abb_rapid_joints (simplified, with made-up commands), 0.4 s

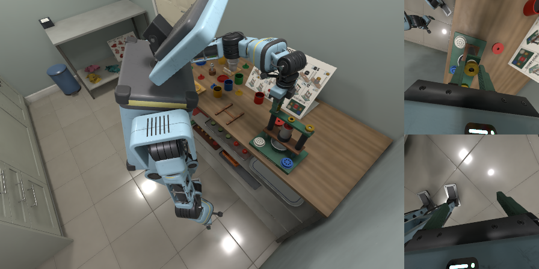R joints 19 23 -73 41 24 -21 52, 118 -300 393, 0 0 -100, -2 -100 0, 110. L joints 114 -3 -81 66 -88 101 -165, 498 -66 1106, 0 0 -100, 82 57 0, 30. Torso joints 474. Base. Camera 142 -610 1716, 2 60 -80, 99 -14 -8
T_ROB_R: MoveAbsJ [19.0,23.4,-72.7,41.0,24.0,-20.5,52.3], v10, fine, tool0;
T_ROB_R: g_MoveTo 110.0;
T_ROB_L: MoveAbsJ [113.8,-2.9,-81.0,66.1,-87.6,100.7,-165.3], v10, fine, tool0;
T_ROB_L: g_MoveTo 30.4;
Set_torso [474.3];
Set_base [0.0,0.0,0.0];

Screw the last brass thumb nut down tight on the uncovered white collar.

T_ROB_R: MoveAbsJ [19.0,23.3,-72.7,40.9,24.0,-20.5,52.3], v10, fine, tool0;
T_ROB_L: MoveAbsJ [113.9,-2.8,-81.0,65.9,-87.4,100.8,-160.0], v10, fine, tool0;
T_ROB_L: g_MoveTo 23.1;
